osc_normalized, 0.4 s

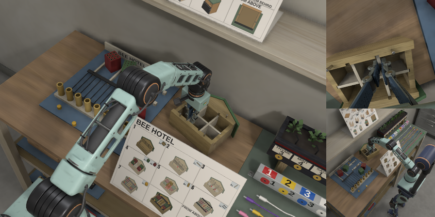R 685 -71 76, 9 -2 -100, 22 98 0, 7. Base. Camera -166 -344 1201, 57 27 -78, 53 -84 9

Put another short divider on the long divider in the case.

[0.002, -0.001, -0.024, 0.000, 0.000, 0.000, 1.00, 0.000, 0.000, 0.000]
